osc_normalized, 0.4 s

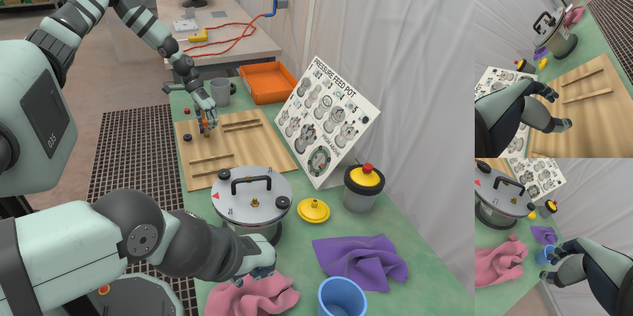R 469 -312 259, 0 0 -100, 91 42 0, 22, tips 13 22 105, 20 56 105, 5 56 105, -8 34 56. L 432 341 132, 0 0 -100, -62 79 0, 44, tips 13 -11 105, 20 -67 105, 6 -68 105, -8 -34 55. Camera 427 -577 719, 9 77 -63, 99 -14 -3

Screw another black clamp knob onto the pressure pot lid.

[-0.002, 0.002, 0.001, 0.000, 0.000, 0.000, 0.45, 0.000, 0.000, 0.000, 0.000, 0.000, 0.000, 0.000, 0.000, 0.000, 0.000, 0.000, 0.000, -0.348, 0.392, -0.215, 0.007, 0.012, 0.254, -0.10, 0.000, 0.000, 0.000, 0.000, 0.000, 0.000, 0.000, 0.000, 0.000, 0.000, 0.000, 0.000]
